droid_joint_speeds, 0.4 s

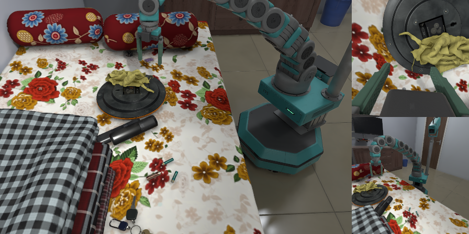R joints -1 16 14 4 -18 36 -68, 661 -244 158, 6 -1 -100, 67 -74 4, 74. Torso joints 210. Camera 1035 641 771, -35 -62 -70, -87 49 -1

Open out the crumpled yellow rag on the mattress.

[-0.09, -0.04, 0.11, 0.09, -0.10, -0.13, 0.71, 0.11, 0.000]
